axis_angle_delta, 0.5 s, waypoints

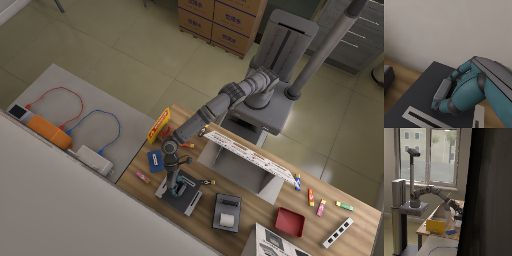R 666 -100 131, 3 57 -82, 100 -5 0, 24, tips 12 14 104, 11 64 105, 6 37 53. Base. Camera 786 12 1175, -35 -19 -92, -49 87 1

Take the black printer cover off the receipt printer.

position: 0.2 -1.7 -5.0; rotation: 0.07 -0.28 -0.96 1.1; gripper: 1.0; thumb: 0.2 2.7 -0.7; index: 0.4 -2.7 -0.8; middle: 0.0 0.0 0.0
base: 0.0 0.1 0.0
